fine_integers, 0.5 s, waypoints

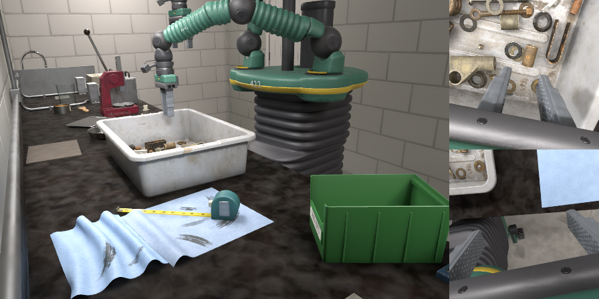R 299 -364 392, 0 0 -100, 0 -100 0, 110. L 485 -192 152, 0 2 -100, -16 -99 -2, 36. Base. Camera 1120 968 420, -58 -75 -31, -78 62 -3
29928,-36443,39207,31416,-2,-22,11000,48528,-19198,15227,-31138,2537,7,3579,0,0,0

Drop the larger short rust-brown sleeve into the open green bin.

29918,-36393,39218,31420,0,-30,11000,48807,-20158,5624,-31259,2555,26,3579,-3,8,0
